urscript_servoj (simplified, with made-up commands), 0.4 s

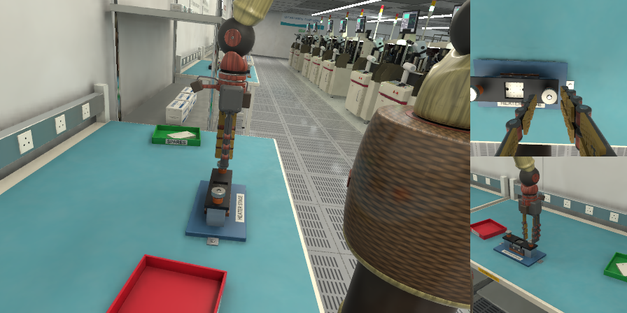R joints -13 20 38 100 1 22 166, 504 111 964, -1 0 -100, 44 -90 0, 42. Torso joints 388. Camera 228 767 1257, 33 -86 -38, -91 -39 11
servoj([-0.2263, 0.3577, 0.6547, 1.7461, 0.0125, 0.3829, 2.9005])
rq_move(173)
set_torso([0.388])

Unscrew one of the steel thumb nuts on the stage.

servoj([-0.2251, 0.3857, 0.6666, 1.7303, 0.0094, 0.3569, 2.9131])
rq_move(228)
